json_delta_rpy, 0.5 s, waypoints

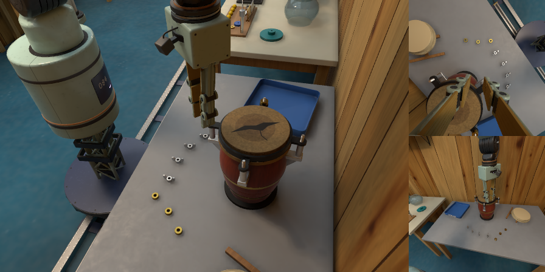R 577 -346 1001, -1 -1 -100, -57 82 0, 33. Base. Camera 678 -870 1470, -13 68 -72, 99 13 -7

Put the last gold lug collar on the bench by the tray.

{"arm": {"position": {"x": 153.2, "y": 135.9, "z": -8.7}, "rotation": {"roll": 0.7, "pitch": -0.6, "yaw": 20.5}}, "base": {"forward": 0.1, "left": 0.1, "turn_left": 0.0}}
